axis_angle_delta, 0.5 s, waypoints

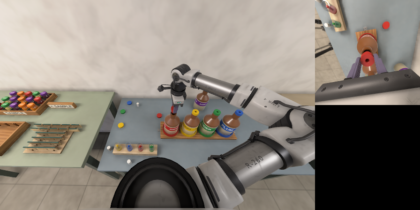R 642 -97 1002, 0 0 -100, 100 5 0, 37. Base. Head 0 48. Camera 249 0 1465, 67 0 -74, 0 -100 0

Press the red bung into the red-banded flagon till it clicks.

position: -0.1 0.0 -2.8; gripper: 2.7
base: 0.0 0.0 0.0
head: 0.0 -0.1
